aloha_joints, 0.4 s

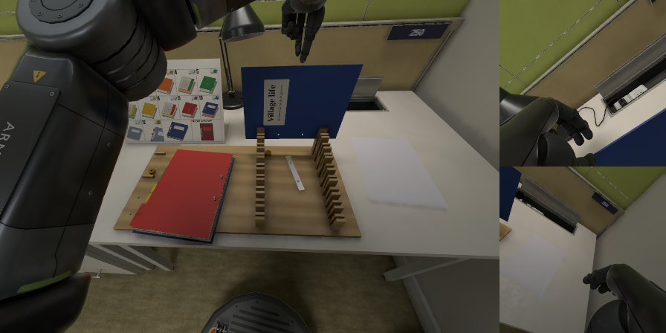R joints 36 105 18 98 105 -93 13, 370 -479 384, 0 0 -100, 100 0 0, 96, tips 15 -12 123, 21 106 124, 4 106 125, -13 107 122, -28 104 102. L joints 128 3 -94 55 76 -82 61, 671 5 337, 11 2 -99, -98 -18 -11, 17, tips 15 -31 124, 24 -62 125, 7 -63 125, -10 -40 66, -22 -39 59. Torso joints 173. Base. Head 13 40. Camera 164 16 499, 62 17 -76, 22 -98 -4
[2.228, 0.061, -1.648, 0.953, 1.330, -1.435, 1.069, 0.18, 0.015, -0.031, 0.124, 0.024, -0.062, 0.125, 0.007, -0.063, 0.125, -0.010, -0.040, 0.066, -0.022, -0.039, 0.059, 0.621, 1.828, 0.313, 1.717, 1.835, -1.631, 0.221, 1.00, 0.015, -0.012, 0.123, 0.021, 0.106, 0.124, 0.004, 0.106, 0.125, -0.013, 0.107, 0.122, -0.028, 0.104, 0.102, 0.173, 0.000, 0.000, 0.000, 0.222, 0.694]

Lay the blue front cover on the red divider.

[2.199, 0.085, -1.657, 1.018, 1.304, -1.421, 1.118, 0.13, 0.015, -0.033, 0.124, 0.024, -0.061, 0.125, 0.007, -0.061, 0.125, -0.010, -0.041, 0.066, -0.021, -0.040, 0.059, 0.620, 1.828, 0.313, 1.717, 1.835, -1.630, 0.221, 1.00, 0.015, -0.012, 0.123, 0.021, 0.106, 0.124, 0.004, 0.106, 0.125, -0.013, 0.107, 0.122, -0.028, 0.104, 0.102, 0.173, 0.000, 0.000, 0.000, 0.224, 0.694]
